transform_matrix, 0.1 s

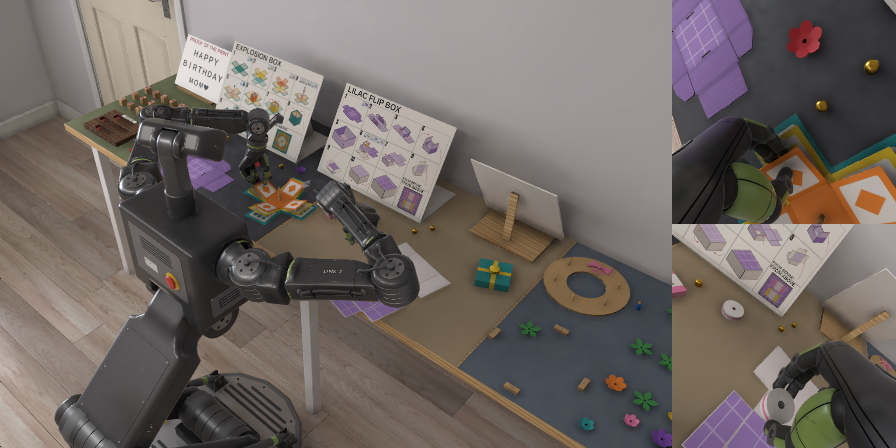R 399 -206 145, 1 1 -100, 100 -1 1, 28, tips 15 26 124, 24 69 125, 6 68 125, -10 43 56, -22 42 51. L 489 256 41, 2 -50 -86, 16 -85 50, 8, tips 19 -53 115, 24 -78 125, 7 -73 126, -10 -40 66, -21 -39 60. Base. Camera -671 -1135 1340, 56 53 -63, 68 -73 -1
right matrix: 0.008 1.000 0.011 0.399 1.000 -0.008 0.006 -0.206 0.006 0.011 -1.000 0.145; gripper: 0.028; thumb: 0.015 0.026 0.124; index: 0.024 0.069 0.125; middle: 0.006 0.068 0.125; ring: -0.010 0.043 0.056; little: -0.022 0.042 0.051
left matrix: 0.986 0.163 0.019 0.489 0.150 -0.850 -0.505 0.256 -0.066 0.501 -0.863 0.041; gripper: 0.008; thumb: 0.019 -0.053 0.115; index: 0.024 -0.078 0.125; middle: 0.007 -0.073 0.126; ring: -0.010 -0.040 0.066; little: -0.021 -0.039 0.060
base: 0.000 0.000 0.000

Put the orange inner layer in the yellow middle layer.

right gripper: 0.012; thumb: 0.015 0.035 0.121; index: 0.023 0.064 0.124; middle: 0.006 0.064 0.124; ring: -0.011 0.043 0.056
left matrix: 0.986 0.163 0.020 0.487 0.151 -0.850 -0.505 0.277 -0.065 0.502 -0.863 0.055; gripper: 0.018; thumb: 0.016 -0.034 0.123; index: 0.023 -0.069 0.125; middle: 0.007 -0.068 0.125
